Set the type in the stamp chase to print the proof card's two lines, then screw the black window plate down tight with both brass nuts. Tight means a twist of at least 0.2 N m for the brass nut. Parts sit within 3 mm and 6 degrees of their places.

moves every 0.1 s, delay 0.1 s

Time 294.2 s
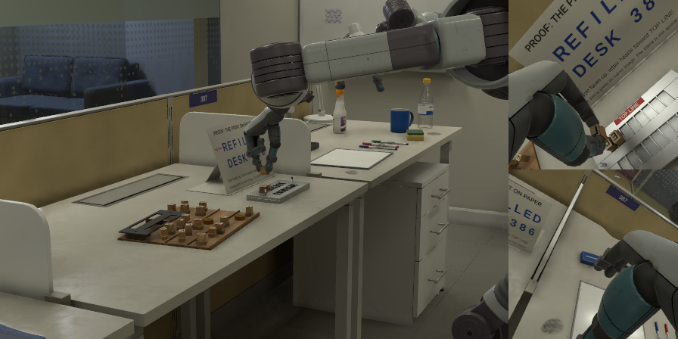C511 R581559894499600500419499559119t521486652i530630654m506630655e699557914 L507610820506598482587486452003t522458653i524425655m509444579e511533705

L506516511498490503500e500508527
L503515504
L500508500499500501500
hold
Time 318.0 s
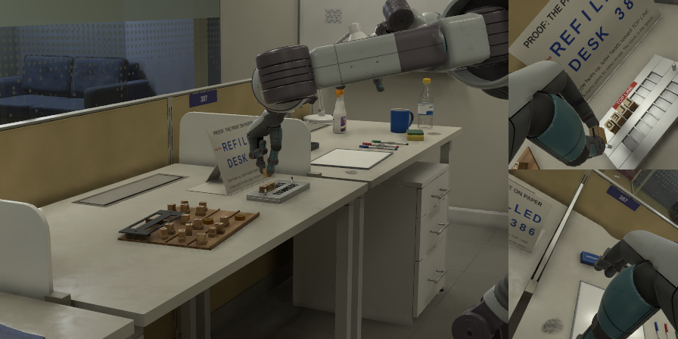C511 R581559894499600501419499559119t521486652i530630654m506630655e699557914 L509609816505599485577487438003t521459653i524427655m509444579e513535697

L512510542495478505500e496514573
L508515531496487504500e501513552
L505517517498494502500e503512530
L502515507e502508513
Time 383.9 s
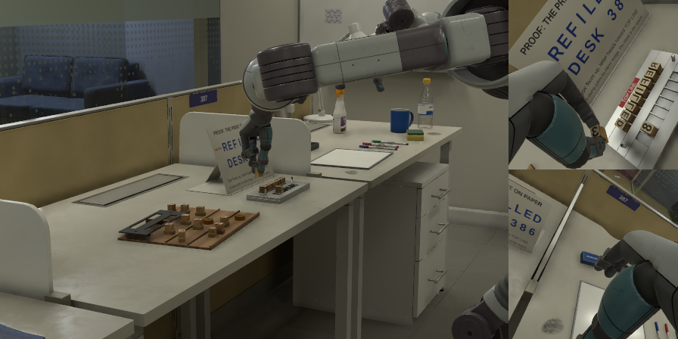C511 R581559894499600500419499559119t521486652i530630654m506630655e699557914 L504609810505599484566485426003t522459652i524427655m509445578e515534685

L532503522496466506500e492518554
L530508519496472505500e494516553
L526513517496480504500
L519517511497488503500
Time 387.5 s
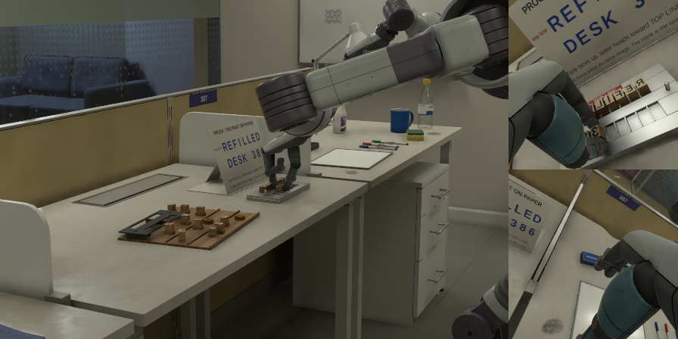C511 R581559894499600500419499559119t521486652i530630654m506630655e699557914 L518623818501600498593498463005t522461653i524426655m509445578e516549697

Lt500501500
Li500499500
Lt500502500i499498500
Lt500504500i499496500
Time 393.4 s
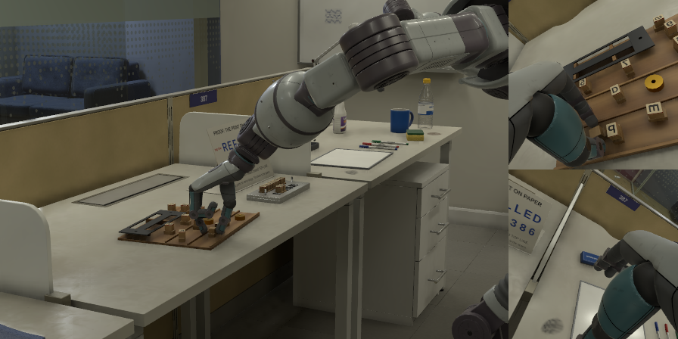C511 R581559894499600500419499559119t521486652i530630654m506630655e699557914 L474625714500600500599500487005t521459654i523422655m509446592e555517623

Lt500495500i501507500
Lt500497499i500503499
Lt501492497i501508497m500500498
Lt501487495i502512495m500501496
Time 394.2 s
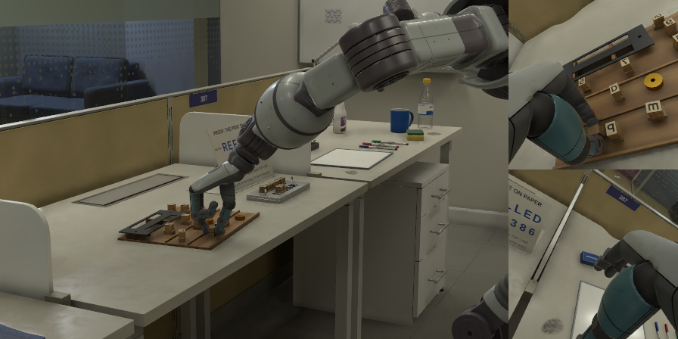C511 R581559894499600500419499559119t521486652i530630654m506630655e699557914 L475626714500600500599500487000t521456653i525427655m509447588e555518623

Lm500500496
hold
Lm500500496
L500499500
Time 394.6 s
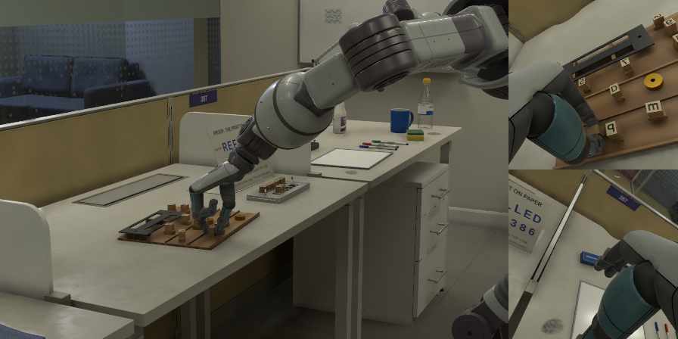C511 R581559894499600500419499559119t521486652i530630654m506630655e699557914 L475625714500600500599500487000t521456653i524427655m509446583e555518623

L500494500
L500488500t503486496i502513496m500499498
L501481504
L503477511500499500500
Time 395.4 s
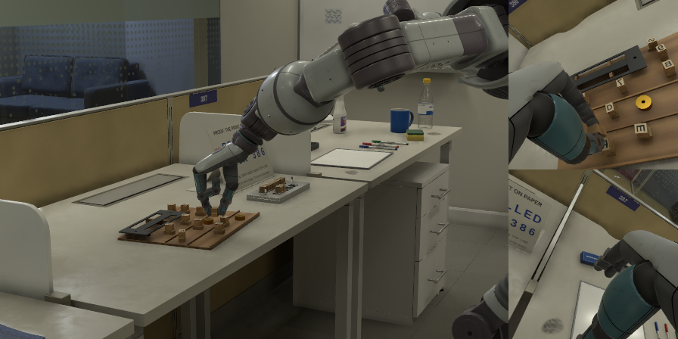C511 R581559894499600500419499559119t521486652i530630654m506630655e699557914 L477615727500600501600500493000t522456653i524427655m509444579e549521628

L515503572499489500500
L514503572500489500500
L516505572500489500500
L515506571499489500500e461528567
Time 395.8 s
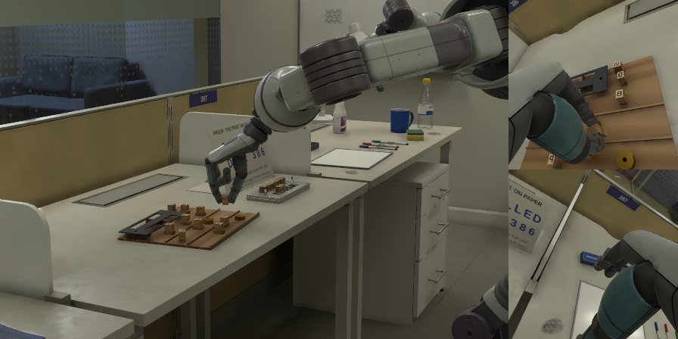C511 R581559894499600500419499559119t521486652i530630654m506630655e699557914 L483616755500600501600500508000t522456653i524427655m509444578e531532650

L515507569499490500500e465524571
L513510564499491500500e472522569
L511515552500493500500e482523557
L509518538500495500500e489519544
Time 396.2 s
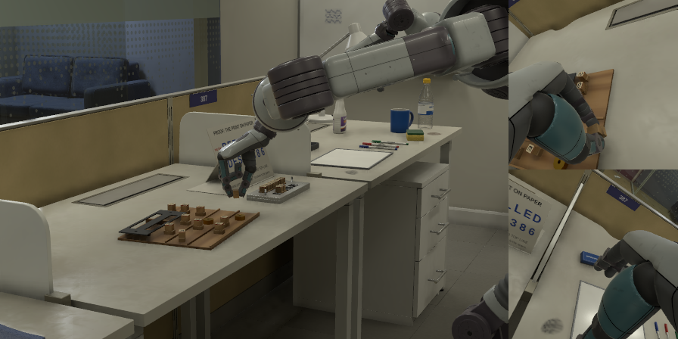C511 R581559894499600500419499559119t521486652i530630654m506630655e699557914 L488619782500600500598500521000t522456653i524427655m509444578e519541677

L505518520
L502514509
L500509501
hold
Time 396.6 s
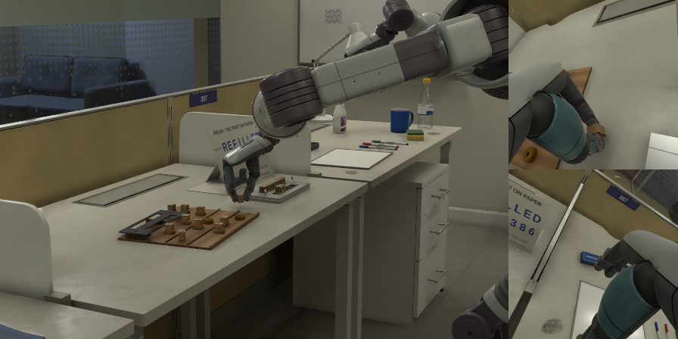C511 R581559894499600500419499559119t521486652i530630654m506630655e699557914 L490626789500600500597500524000t522456653i524427655m509444578e518546683

hold
hold
L501501500499500502500
L502502501496500504500
L502503502495500505500
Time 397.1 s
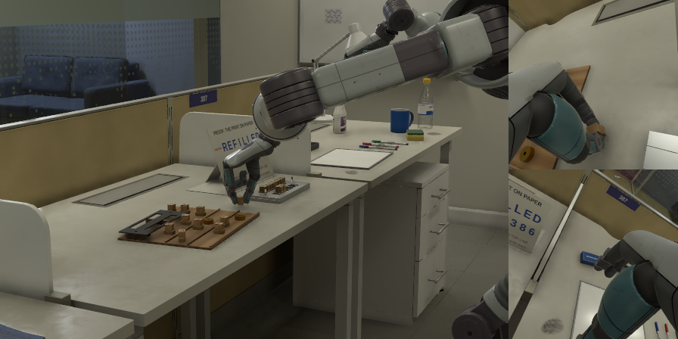C511 R581559894499600500419499559119t521486652i530630654m506630655e699557914 L490626789498600499597502524000t522455653i524427655m509444578e518546685

L501503502
L500504500
L500504499
L500503499
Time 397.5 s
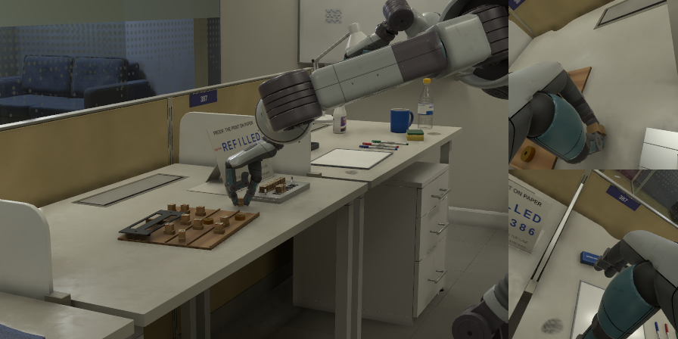C511 R581559894499600500419499559119t521486652i530630654m506630655e699557914 L490628790495600495597506524000t522455653i524427655m509444578e518547687

L500500500
hold
hold
hold
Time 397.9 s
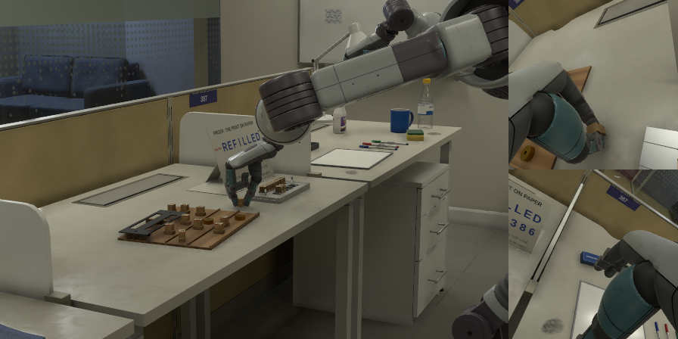C511 R581559894499600500419499559119t521486652i530630654m506630655e699557914 L490628790495600495597506524000t522455653i524427655m509444578e518547687

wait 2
Lt501491497i502511496
Lt500497499i500504499
Lt500501500i500499500
hold
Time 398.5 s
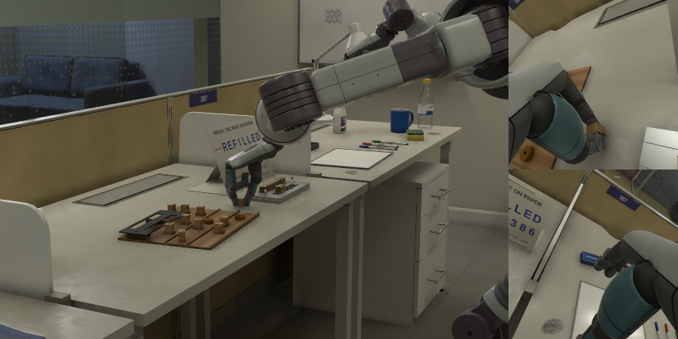C511 R581559894499600500419499559119t521486652i530630654m506630655e699557914 L490628790495600495597506524000t522456653i524427655m509444578e518547687

Lt500501500i500499500
hold
Lt500503500i499498500
Lt500508500i499494499m500502503
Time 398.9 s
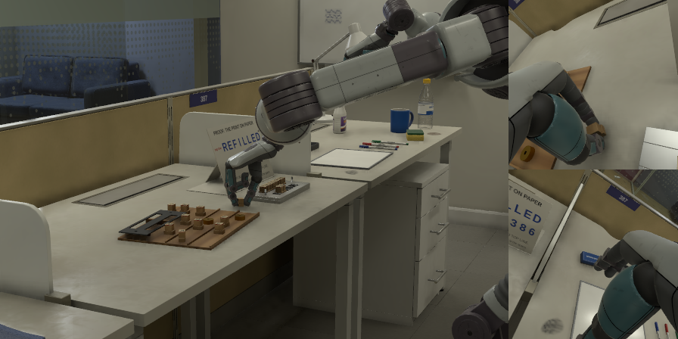C511 R581559894499600500419499559119t521486652i530630654m506630655e699557914 L490627790495600495597506524002t522457653i524425655m509444579e518547687

Lt500511500i499491499m500501504
Lt500511500i499494499m500501509
Lt500509500i500498500m500499506
Lm500500504
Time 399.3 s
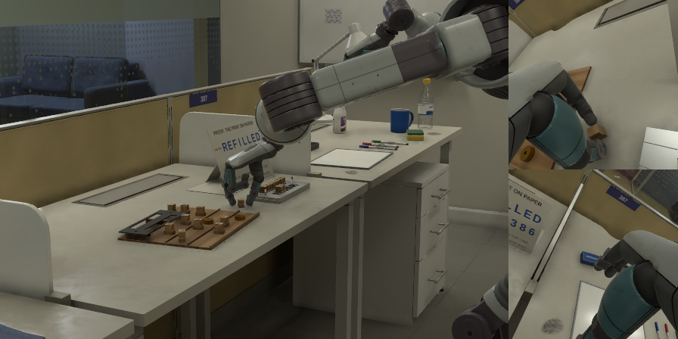C511 R581559894499600500419499559119t521486652i530630654m506630655e699557914 L490627790495600495597506524015t521467653i523417654m509445585e518547687

Lt500504501m500500503
Lt500502501m500500503
Lt500501501
Lt500500501m500500503
hold
Lt500499500
Lt500499500m500500502
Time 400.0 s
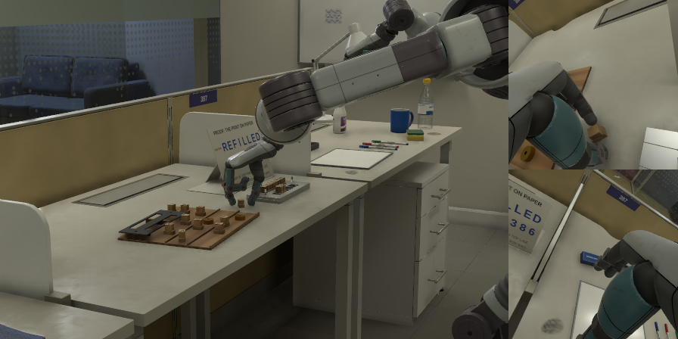C511 R581559894499600500419499559119t521486652i530630654m506630655e699557914 L490627790495600495597506524017t521469654i523418654m509445592e518547687

Lt500498500
L500498499
L500492499t500498500
L499487500500503500500t500498500
L499486500500510500500
L499490499499519499500
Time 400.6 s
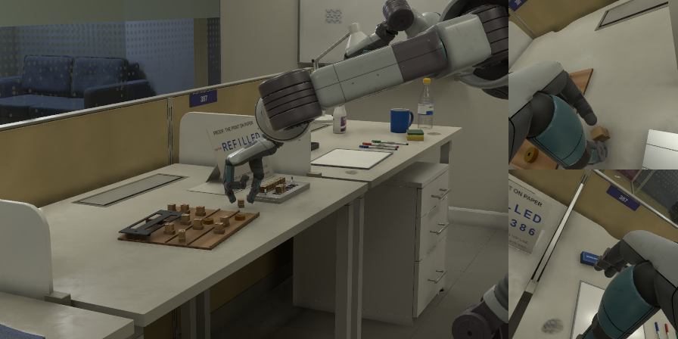C511 R580559894499600500419499559119t521486652i530630654m506630655e699557914 L490624790495600495598506521015t522467654i523418654m509445593e518545684

L498494498499527498500e505483471
L498497498500534497500e508481465
L498497498500537497500
L499497498500538498500
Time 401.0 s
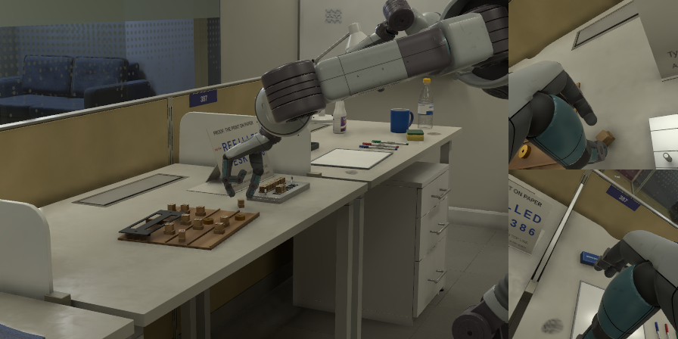C511 R581559894499600500419499559119t521486652i530630654m506630655e700557914 L490622789496600495598503482014t522466654i523418654m509445593e520539672

L498497498501538498500e511482467
L498499498501539497500
L498499498501539497500
L498499498501537497500
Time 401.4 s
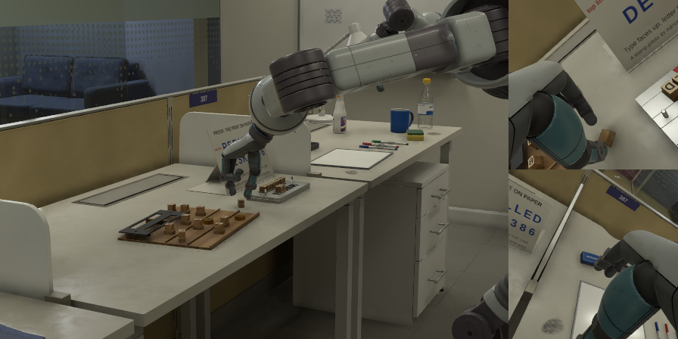C511 R581559894499600500419499559119t521486652i530630654m506630655e700557914 L489621789497600496575500434014t522466654i523418654m509445593e524532662

L497499498502534497500e502485492
L497499499502530497500e499483497
L496499499502525498500
L497499499501520499500
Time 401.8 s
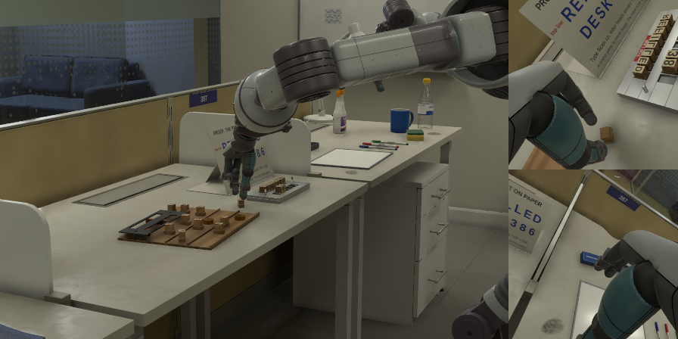C511 R581559894499600500419499559119t521486652i530630654m506630655e699557914 L489621788499600499538499408014t522466654i523418654m509445593e524527660

L498501498501514499500
L499500499501508499500
hold
hold
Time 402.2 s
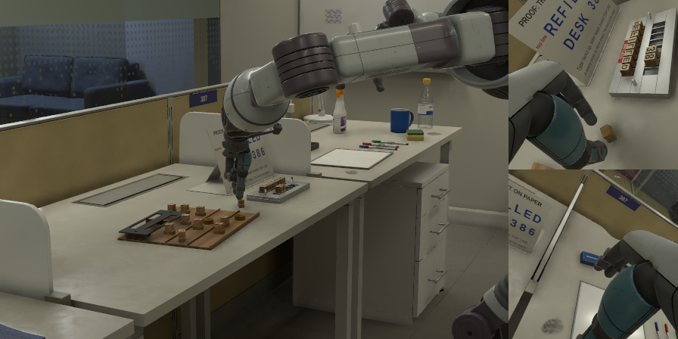C511 R581559894499600500419499559119t521486652i530630654m506630655e699557914 L488620788499600500521501402014t522466654i523418654m509445593e524526660

hold
L504503504499497499500
L507507507499494499500e497498505
L506511506500495500500
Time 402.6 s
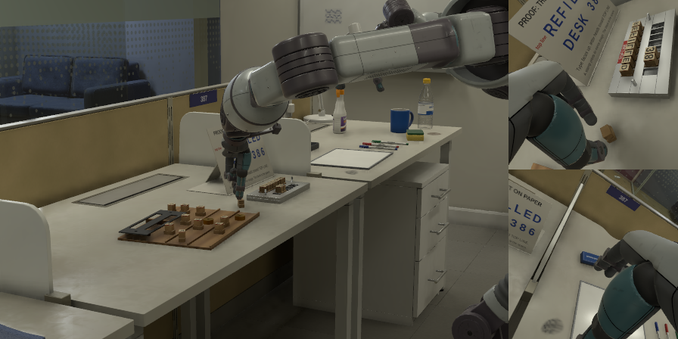C511 R581559894499600500419499559119t521486652i530630654m506630655e699557914 L489621789500600500524500403014t522466654i523418654m509445593e523526662

L502512503
L500512500
L499509500500500500500
hold
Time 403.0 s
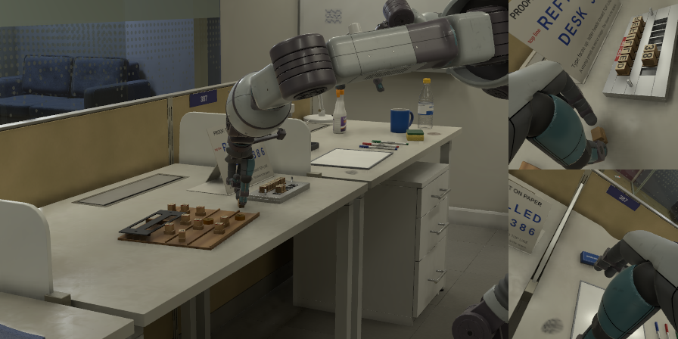C511 R581559894499600500419499559119t521486652i530630654m506630655e699557914 L490626790500600500527500404014t522466654i523418654m509445593e523528663

hold
L501500500
hold
hold
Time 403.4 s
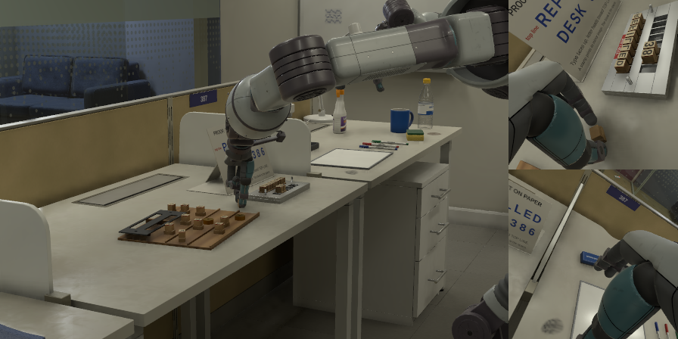C511 R581559894499600500419499559119t521486652i530630654m506630655e699557914 L490626790500600500527500404014t522466654i523418654m509445593e523528663

Lt500496500i500502501
L500499500t500494500i500503501
Li500505500
Lt500495500i501507500
Lt500495500i501507500
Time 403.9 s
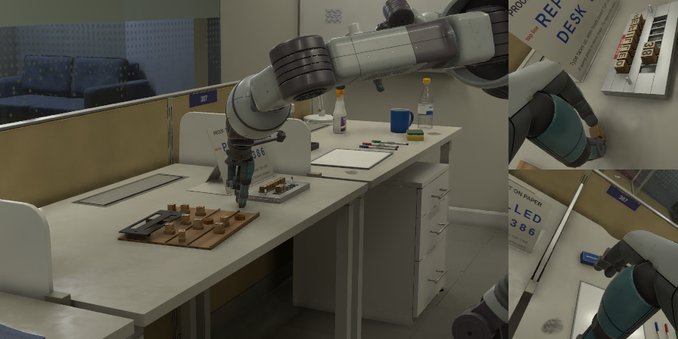C511 R581559894499600500419499559119t521486652i530630654m506630655e699557914 L490626790500600500527500404007t522461654i523421655m509445593e523528663

Lt500495500i501506500
Lt500496498i501504498m500500499
Lt500491497i501509497m500500496
Lt501486495i502514495
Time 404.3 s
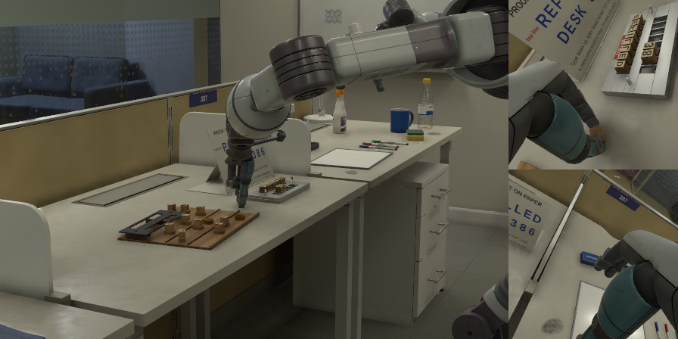C511 R581559894499600500419499559119t521486652i530630654m506630655e699557914 L490626790500600500527500404004t522459654i524424655m509445593e523528663

Lm500500496
Lt502485496i502514496m500500496
Lt502486496m500500496
Lm500500496
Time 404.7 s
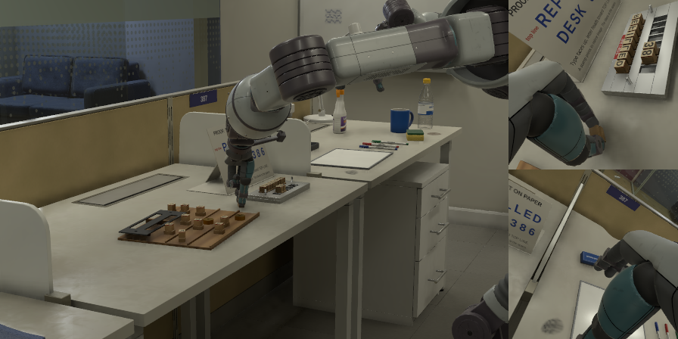C511 R581559894499600500419499559119t521486652i530630654m506630655e699557914 L490626790500600500527500404002t521458653i524425655m509445587e523528663

Lm500500496
hold
Li502515495m500500496
L500497500
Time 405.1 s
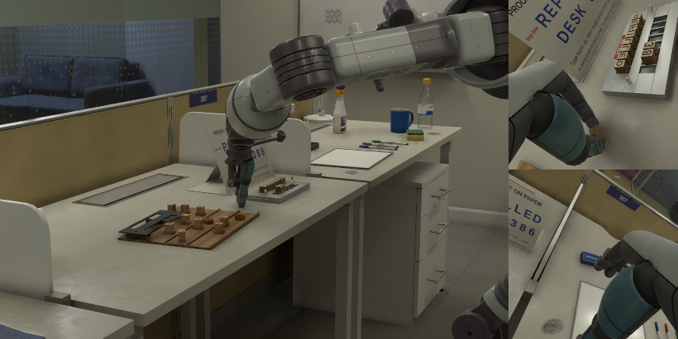C511 R581559894499600500419499559119t521486652i530630654m506630655e699557914 L490626790500600500527500404002t521458653i524425655m509445583e523528663

L500492500
L500485501m500499498
L502477502500499500500
L507474508499494500500
